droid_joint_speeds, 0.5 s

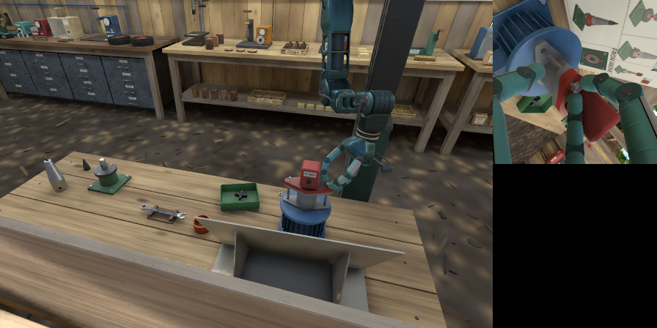R joints -117 12 99 -4 -109 68, -10 401 206, 47 52 -72, 49 52 70, 35, tips 0 -46 153, 14 8 153, -12 7 153. Torso joints 833. Base. Camera 3 1066 692, 29 -78 -56, -94 -34 -1

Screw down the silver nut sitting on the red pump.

[0.01, 0.50, -0.78, 0.00, 0.18, 1.42, 0.87, 0.000, 0.000, 0.000, -0.011, -0.007, -0.004, 0.006, -0.003, -0.002, 0.000, 0.000, 0.000, 0.000]
